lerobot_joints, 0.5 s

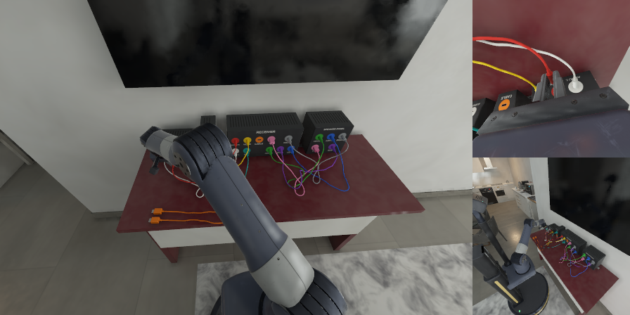R joints -38 60 51 -17 53 49, 618 367 52, 36 -2 -93, 4 100 -1, 11. Torso joints 403. Base. Head -6 46. Camera 22 147 676, 69 -7 -72, -10 -100 0
{"j1.pos": -37.9, "j2.pos": 60.1, "j3.pos": 51.3, "j4.pos": -17.4, "j5.pos": 53.4, "j6.pos": 48.9, "grip.pos": 10, "t1.pos": 402.7, "forward.pos": 0.0, "left.pos": 0.0, "turn_left.pos": 0.0, "pan.pos": -5.7, "tilt.pos": 45.7}

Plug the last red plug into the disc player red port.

{"j1.pos": -36.5, "j2.pos": 63.1, "j3.pos": 46.3, "j4.pos": -16.6, "j5.pos": 54.1, "j6.pos": 45.9, "grip.pos": 0, "t1.pos": 402.7, "forward.pos": 0.2, "left.pos": -0.1, "turn_left.pos": 0.0, "pan.pos": -5.7, "tilt.pos": 45.7}
